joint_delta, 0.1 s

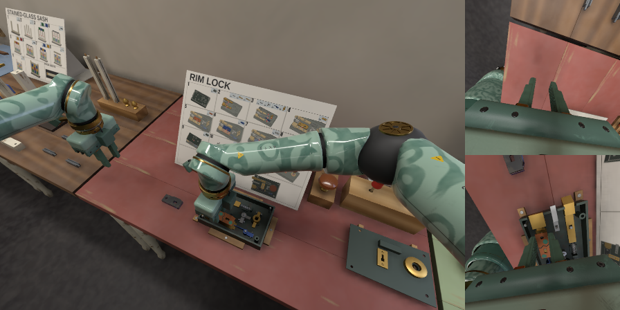R joints 85 4 -103 87 -130 90 -3, 430 38 40, 1 0 -100, 89 -46 0, 23. L joints 86 47 -88 73 -125 95 -113, 573 353 96, 1 0 -100, 93 -36 1, 28. Torso joints 292. Base. Head 0 48. Camera 164 0 565, 67 0 -74, 0 -100 0

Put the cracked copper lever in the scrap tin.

R525524509534511516500477 B500500500
